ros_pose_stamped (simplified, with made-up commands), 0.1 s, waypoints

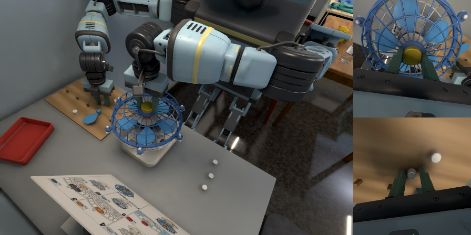R 433 -396 21, 0 0 -100, -42 91 0, 30. L 471 -108 217, 0 -1 -100, 24 -97 1, 39. Base. Camera 789 164 644, -59 -31 -75, -55 83 10
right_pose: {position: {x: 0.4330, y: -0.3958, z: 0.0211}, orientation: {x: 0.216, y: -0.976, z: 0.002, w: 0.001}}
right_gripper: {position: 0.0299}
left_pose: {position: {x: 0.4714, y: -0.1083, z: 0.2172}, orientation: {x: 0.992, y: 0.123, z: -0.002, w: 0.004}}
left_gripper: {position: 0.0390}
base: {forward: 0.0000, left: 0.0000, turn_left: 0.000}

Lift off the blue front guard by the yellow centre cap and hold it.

right_pose: {position: {x: 0.4337, y: -0.3967, z: 0.0206}, orientation: {x: 0.220, y: -0.976, z: 0.002, w: 0.000}}
left_pose: {position: {x: 0.4715, y: -0.1085, z: 0.2177}, orientation: {x: 0.992, y: 0.123, z: -0.002, w: 0.004}}
left_gripper: {position: 0.0106}
base: {forward: 0.0003, left: 0.0003, turn_left: 0.000}
